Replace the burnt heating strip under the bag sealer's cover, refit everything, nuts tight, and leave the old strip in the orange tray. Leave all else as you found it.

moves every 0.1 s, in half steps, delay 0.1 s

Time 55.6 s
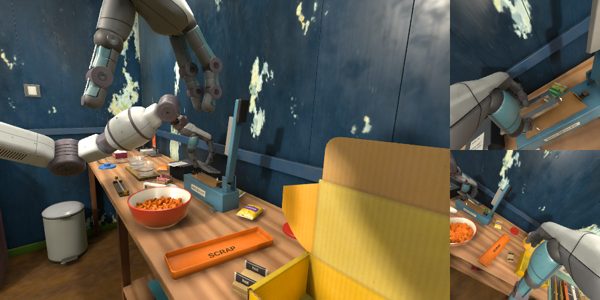C511 R480495327500600500581500559119t521486652i530630654m506630655e455495209 L479552479506600504422507438034t522469652i532422652m509405656e350549464

L466500577503496493500
L466500580503494493500
L465502579503494493500
L465500579503494493500
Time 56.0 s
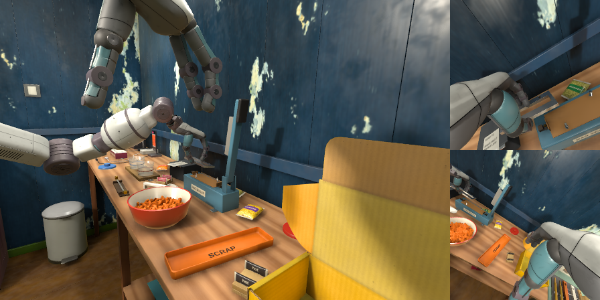C511 R480495327500600500581500559119t521486652i530630654m506630655e455495209 L472553496510599505424511436034t522469652i532422652m509405656e341549468

L466500577504494495500e459494519
L466500577504494495500e462492519
L465500579503496493500e463494516
L466500577503496493500e465496513
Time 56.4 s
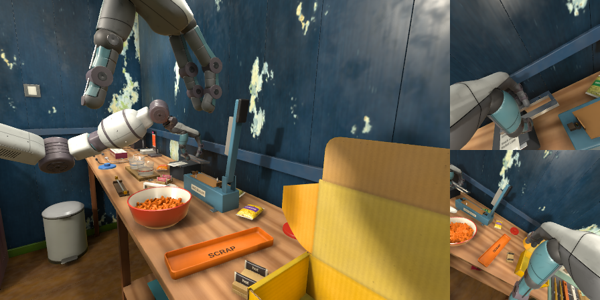C511 R480495327500600500581500559119t521486652i530630654m506630655e455495209 L465553513514599508427515433034t522469652i532422652m509405656e333548472

L466500577503494493500e466496511
L467504575503494493500
L470510565504496495500
L477516551502496496500
